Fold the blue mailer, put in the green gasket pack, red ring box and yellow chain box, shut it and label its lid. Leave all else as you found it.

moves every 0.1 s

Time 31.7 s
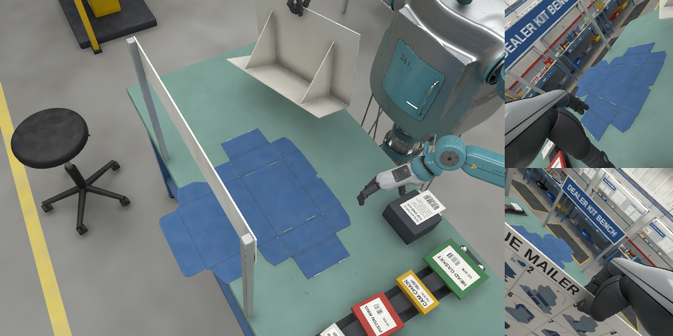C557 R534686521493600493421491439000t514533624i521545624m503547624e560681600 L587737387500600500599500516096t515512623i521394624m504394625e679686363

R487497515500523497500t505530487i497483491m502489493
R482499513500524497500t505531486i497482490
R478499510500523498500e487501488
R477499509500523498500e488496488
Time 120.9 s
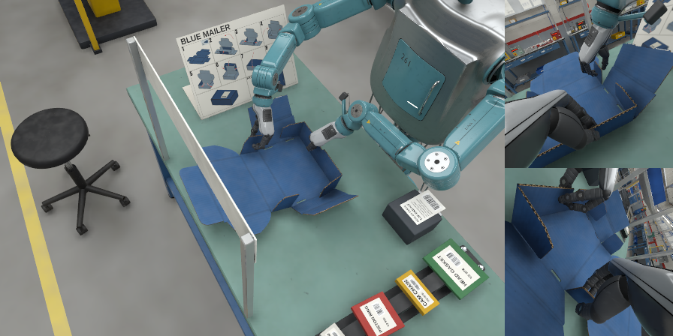C557 R501768459459591500537516408020t515529624i521564626m504565625e543712542 L552770457490594534587492548000t515463624i521452625m505448623e617711392

Rt500505500i500493499m500495500
Rt500504500i500493499m500495500
Rt500504500i500494500m500495500
Rt500504500m500495500
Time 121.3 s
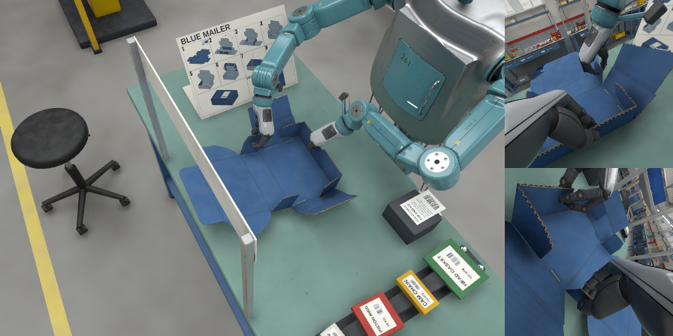C557 R501768459459591500537516408007t515535624i521555625m504558625e543712542 L552770457490594534587492548000t515463624i521452625m505448623e617711392

Rt500504500i500495500m500495500
Ri500499500m500495500
Rt500501500i500498499m500499500
Rt501508497i499494497m500499498
